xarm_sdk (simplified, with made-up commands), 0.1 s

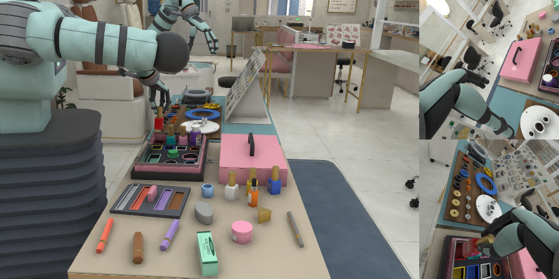R 356 99 130, -4 -1 -100, 78 63 -4, 11, tips 12 27 104, 18 50 106, 3 51 106. L 516 205 309, 0 0 -100, -71 70 0, 81, tips 13 10 103, 18 -89 104, 3 -90 105. Base. Camera 268 -1072 466, 20 91 -35, 98 -21 2
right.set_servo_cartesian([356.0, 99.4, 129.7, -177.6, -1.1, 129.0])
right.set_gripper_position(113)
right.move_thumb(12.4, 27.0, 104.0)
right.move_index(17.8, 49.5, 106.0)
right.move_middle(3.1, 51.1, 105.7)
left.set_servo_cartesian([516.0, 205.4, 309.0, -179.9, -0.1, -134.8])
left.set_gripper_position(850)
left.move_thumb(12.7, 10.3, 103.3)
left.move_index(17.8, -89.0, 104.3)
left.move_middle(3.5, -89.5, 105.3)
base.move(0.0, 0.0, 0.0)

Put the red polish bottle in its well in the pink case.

right.set_servo_cartesian([355.7, 100.0, 108.4, -178.1, -0.9, 128.7])
right.set_gripper_position(0)
right.move_thumb(12.8, 35.8, 101.3)
right.move_index(17.0, 44.7, 104.5)
right.move_middle(3.1, 46.5, 103.7)
left.set_servo_cartesian([516.1, 205.5, 308.9, -179.9, -0.1, -134.8])
